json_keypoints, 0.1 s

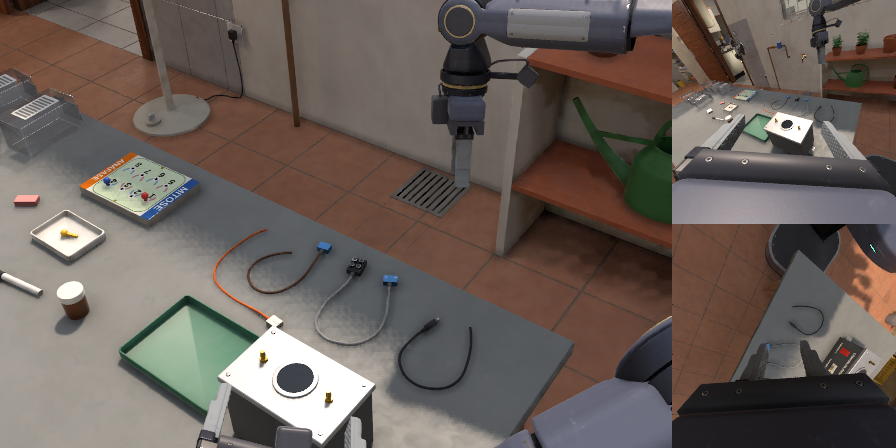R 546 -114 231, -16 23 -96, -62 73 28, 46. L 372 406 337, 64 -71 -30, -77 -56 -31, 110. Camera 41 663 903, 54 -55 -64, -74 -67 -5
{"right": {"points": [566.0, -141.3, 346.5, 566.7, -137.9, 222.1, 525.9, -89.8, 240.6]}, "left": {"points": [295.8, 491.5, 372.5, 322.1, 370.1, 316.1, 422.1, 442.3, 357.0]}}

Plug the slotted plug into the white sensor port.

{"right": {"points": [578.4, -117.7, 326.0, 589.2, -121.0, 202.1, 535.6, -84.8, 213.9]}, "left": {"points": [295.8, 491.5, 372.4, 322.1, 370.1, 316.0, 422.2, 442.2, 357.0]}}
